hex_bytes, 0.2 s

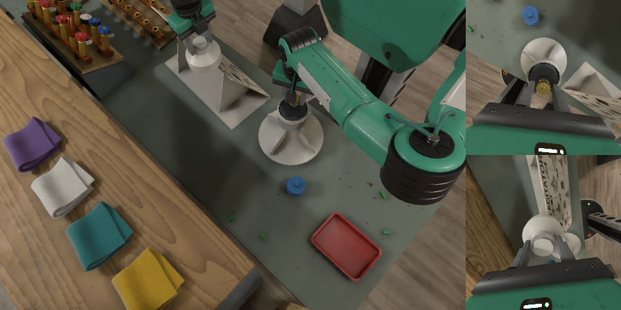R -169 713 635, 1 100 0, 78 -1 63, 51. L 81 814 509, 1 100 0, -91 1 40, 37. Camera 1076, -10 92 39, 99 11 0

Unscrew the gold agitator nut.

8008008008008008009FE805801805801800DADA9A
